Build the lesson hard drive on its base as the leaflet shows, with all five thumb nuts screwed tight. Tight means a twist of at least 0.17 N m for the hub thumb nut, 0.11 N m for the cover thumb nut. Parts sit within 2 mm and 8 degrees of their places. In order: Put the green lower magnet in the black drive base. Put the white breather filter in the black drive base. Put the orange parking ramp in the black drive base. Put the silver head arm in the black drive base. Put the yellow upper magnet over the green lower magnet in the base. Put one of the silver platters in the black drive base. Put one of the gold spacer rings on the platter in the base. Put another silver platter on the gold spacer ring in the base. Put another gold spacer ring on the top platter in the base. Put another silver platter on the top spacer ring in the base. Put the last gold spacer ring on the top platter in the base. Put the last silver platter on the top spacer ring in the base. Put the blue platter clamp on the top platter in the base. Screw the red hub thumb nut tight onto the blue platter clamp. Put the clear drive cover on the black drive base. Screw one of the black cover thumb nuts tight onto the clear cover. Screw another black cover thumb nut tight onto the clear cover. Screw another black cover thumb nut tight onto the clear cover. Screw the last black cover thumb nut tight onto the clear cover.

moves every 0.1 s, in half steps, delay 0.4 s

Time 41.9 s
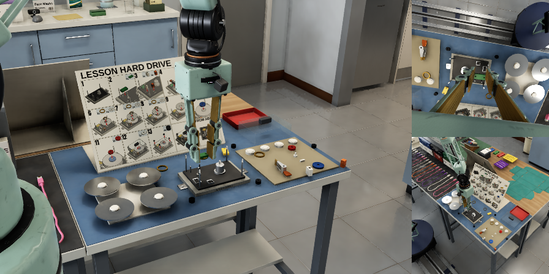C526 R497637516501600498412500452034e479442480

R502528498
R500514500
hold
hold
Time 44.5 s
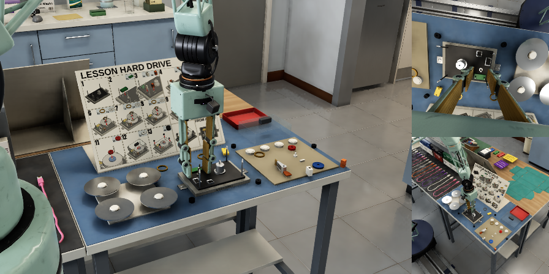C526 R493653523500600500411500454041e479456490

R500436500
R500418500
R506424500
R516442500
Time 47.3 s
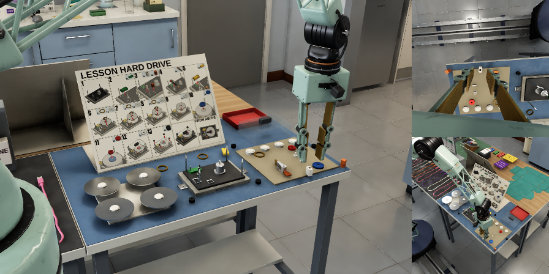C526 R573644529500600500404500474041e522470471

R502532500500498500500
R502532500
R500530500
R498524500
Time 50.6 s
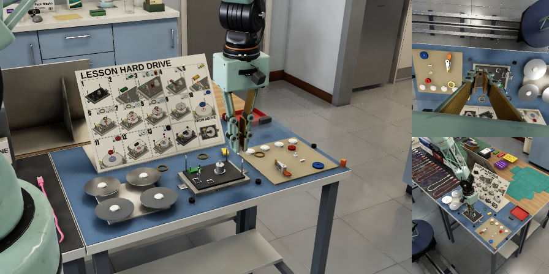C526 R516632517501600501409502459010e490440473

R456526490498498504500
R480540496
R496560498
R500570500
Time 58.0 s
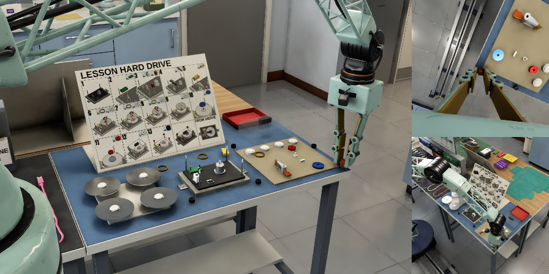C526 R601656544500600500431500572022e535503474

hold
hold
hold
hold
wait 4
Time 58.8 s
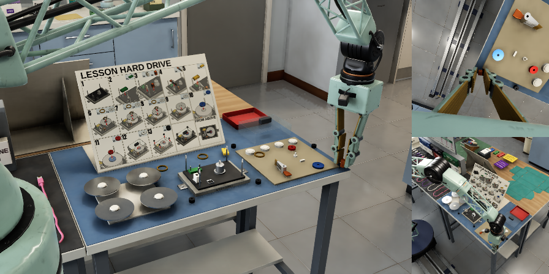C526 R601656544500600500430500572019e535503474

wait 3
R500482500
R496462498
R476436492500502500500
R454424486500504500500
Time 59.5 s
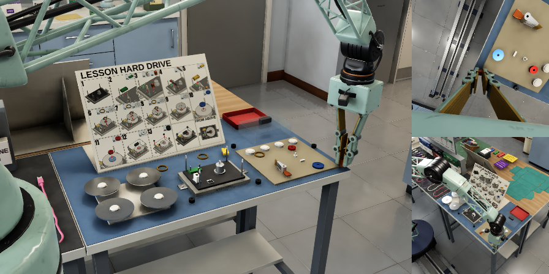C526 R601656544500600500430500572010e535503474

R426428478498506502500
R406444472498508502500
R392466468496508504500
R388476466496508504500
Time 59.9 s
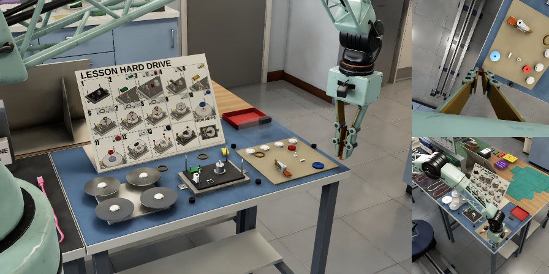C526 R597645542501600501432500573010e531489472

R388484466496510506500
R386492466496510506500
R386494466496510506500
R386498466496508504500
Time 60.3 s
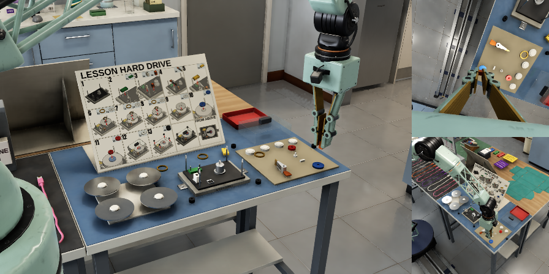C526 R576636535502600502436500577010e520467471

R386500466496508504500
R386502466496510504500
R388500466496510504500
R386502464498508504500
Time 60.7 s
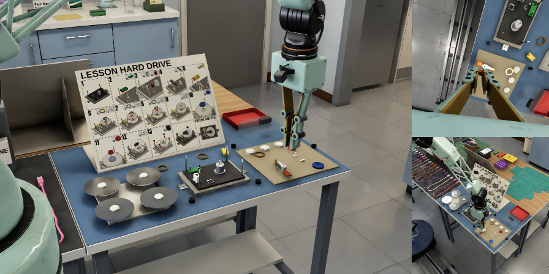C526 R553635528502600502441500581010e510454471

R386506466498508504500
R388512466498510504500
R394522468496510504500
R404530470496508504500
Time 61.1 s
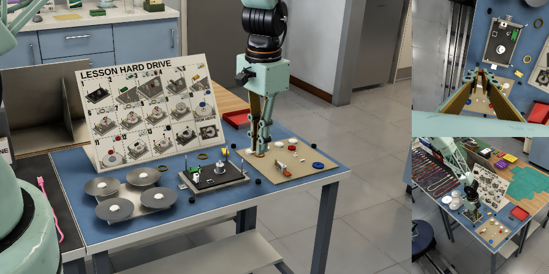C526 R530635520502600501447500585010e498446473

R432546478
R462556488498502504500
R488550496
R496536500
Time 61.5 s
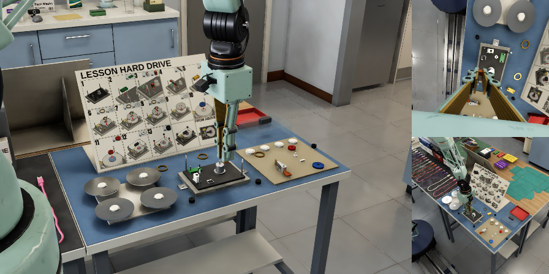C526 R508639513502600501453500588010e487443477

R500516502
R500506500
hold
hold
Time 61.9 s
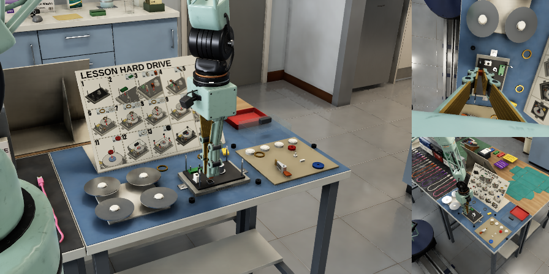C526 R503648511500600499454501589010e488451482

hold
hold
hold
R500504502
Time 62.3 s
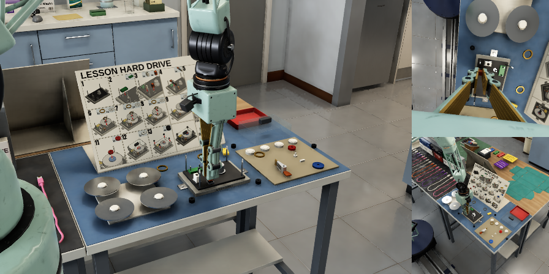C526 R503649511500600500454500589010e488451482

R500510502
R500512502
R500510500
R500506500502500500500
hold
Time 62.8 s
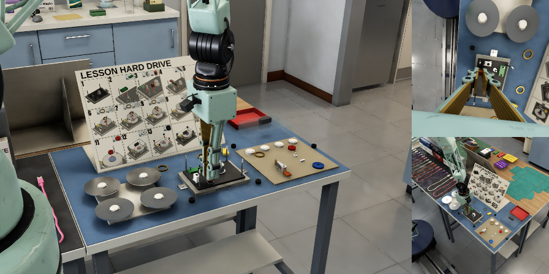C526 R503650512500600500454500589010e488452483

hold
R500500500498500500514
R500500500500500500507
hold
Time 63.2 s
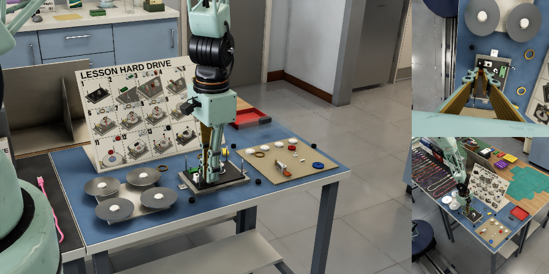C526 R503651511500600500453500589010e488453484

hold
R500498502
R500486500
R502470500
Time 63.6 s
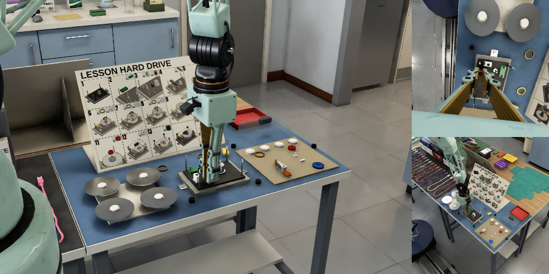C526 R503651511500600500454500589019e488453483

R502454500500498500500
R508448502498494500500
R530452510498476500500
R554464520498456502500
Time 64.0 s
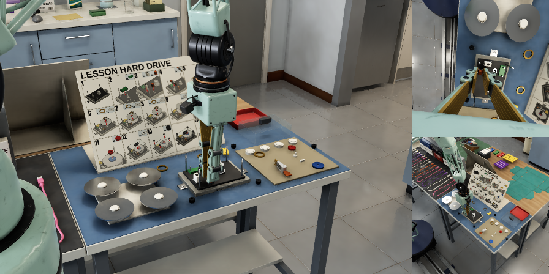C526 R503649512500600501454499589018e488450482

R578478528500438502500
R590486532500428500500
R596494534500424498500
R596498536500424498500
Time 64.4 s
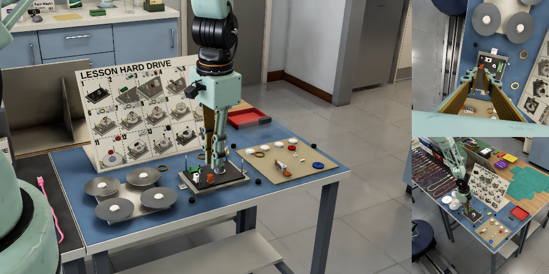C526 R507640513501600500444500583018e487444478

R594502534502424498500
R594504532502424498500
R592508532502424498500
R588516532502428496500
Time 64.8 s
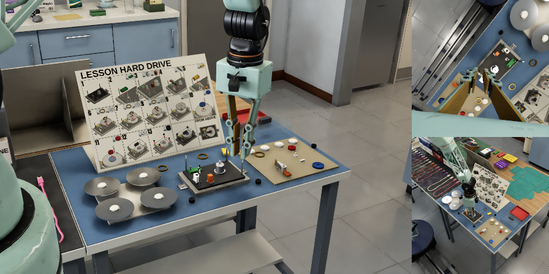C526 R527637521499600499407499538018e498448474

R576522528502440496500
R560528520502452496500
R538528514504470496500
R520526506504484496500
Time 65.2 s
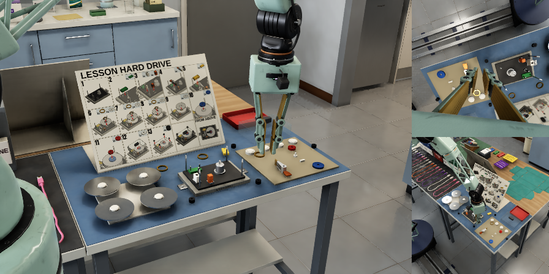C526 R546638528498600499401498484018e508457474

R506516502
hold
hold
hold
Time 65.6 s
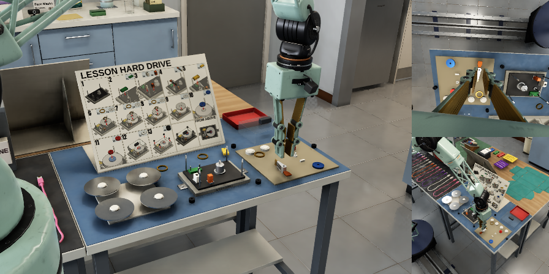C526 R555644531499600499408499460018e513465475

hold
R498516500500502500508
R498530500
R500542500500502500500
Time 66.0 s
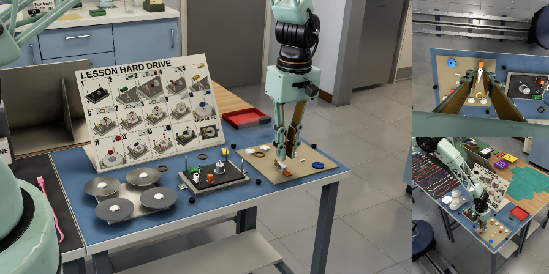C526 R555644531500600500408500460018e513465475

R500536500500502500500
R500530498
R500524500
R500514500
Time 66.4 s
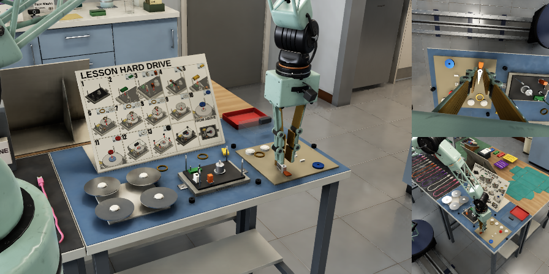C526 R555649531500600500408500461025e514467476

hold
hold
hold
R500500500500500500474
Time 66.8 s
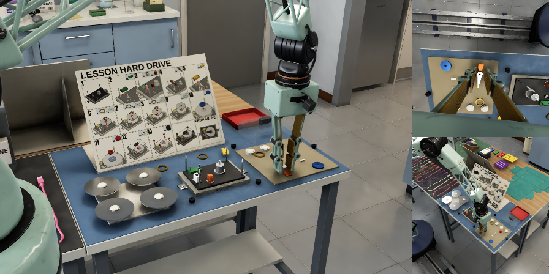C526 R555655531500600500408499462026e515473478

hold
hold
hold
hold
